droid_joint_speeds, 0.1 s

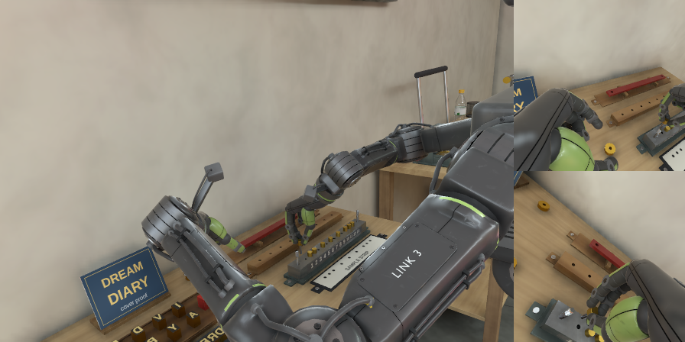R joints 73 7 -87 98 33 -92 88, 476 77 93, 5 1 -100, 100 1 5, 2, tips 16 38 124, 24 57 126, 6 53 125, -10 41 57, -22 41 52. L joints 23 63 -11 95 107 -67 9, 469 304 184, -16 -69 -70, -97 23 0, 24, tips 15 -19 124, 15 -75 125, 6 -43 75, -10 -40 66, -21 -39 60. Torso joints 430. Base. Camera -66 756 538, 67 -68 -29, -73 -68 -8

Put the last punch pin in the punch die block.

[-0.08, 0.04, 0.00, 0.10, -0.08, -0.05, 0.03, 1.00, 0.000, 0.000, 0.000, 0.000, 0.000, 0.000, 0.000, 0.000, 0.000, 0.000, 0.000, 0.000, 0.000, 0.000, 0.000, 0.00, 0.00, 0.00, 0.00, 0.00, 0.00, 0.00, 0.74, 0.000, 0.000, 0.000, 0.000, 0.000, 0.000, 0.000, 0.000, 0.000, 0.000, 0.000, 0.000, 0.000, 0.000, 0.000, 0.000, 0.000, 0.000, 0.00]
